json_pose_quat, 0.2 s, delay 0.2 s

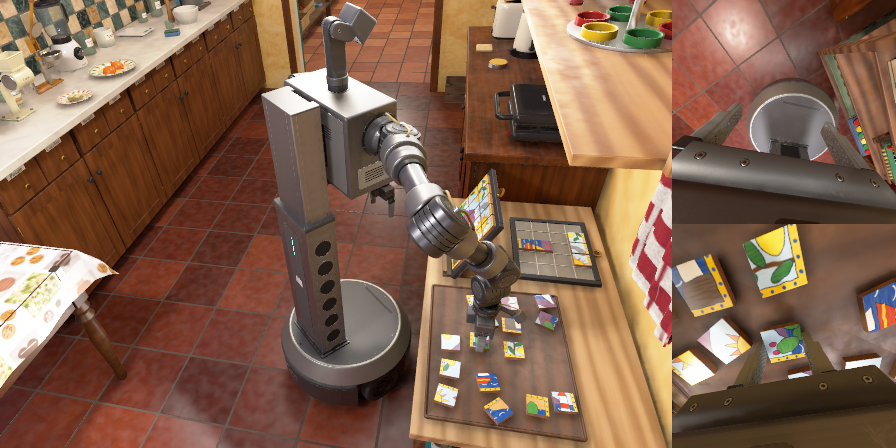R 56 -636 746, 0 0 -100, -73 -69 0, 49. L 294 116 643, 0 0 -100, 0 -100 0, 110. Base. Camera -652 -1136 1826, 39 68 -63, 83 -55 -7
{"right": {"position": [0.056, -0.636, 0.746], "rotation": [0.000, -0.918, 0.396, 0.001], "gripper": 0.049}, "left": {"position": [0.294, 0.116, 0.643], "rotation": [0.000, -1.000, 0.000, 0.000], "gripper": 0.110}, "base": [0.000, 0.000, 0.000]}

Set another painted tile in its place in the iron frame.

{"right": {"position": [0.070, -0.636, 0.773], "rotation": [0.001, -0.911, 0.412, 0.001], "gripper": 0.045}}
